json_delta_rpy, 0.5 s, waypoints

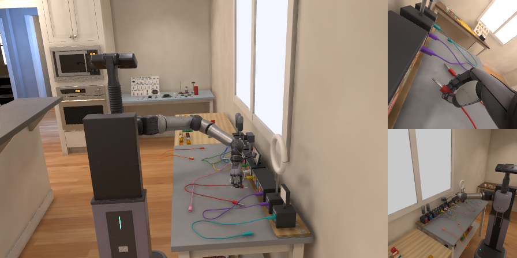R -120 -607 849, -9 -17 -98, -88 47 0, 8, tips 13 29 104, 17 50 105, 4 50 105, -11 45 102. Base. Camera -1510 -333 1582, 96 -4 -29, -5 -100 -4

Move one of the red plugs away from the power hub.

{"arm": {"position": {"x": 111.9, "y": 55.1, "z": 33.0}, "rotation": {"roll": -0.3, "pitch": -0.3, "yaw": 9.6}, "grip": 0.00, "thumb": {"thumb_x": 1.9, "thumb_y": 22.1, "thumb_z": -9.1}, "index": {"index_x": -0.1, "index_y": -14.8, "index_z": -5.9}, "middle": {"middle_x": 0.0, "middle_y": -5.7, "middle_z": -2.9}, "ring": {"ring_x": 0.3, "ring_y": -2.5, "ring_z": -1.1}}, "base": {"forward": 0.1, "left": -0.1, "turn_left": 0.0}}
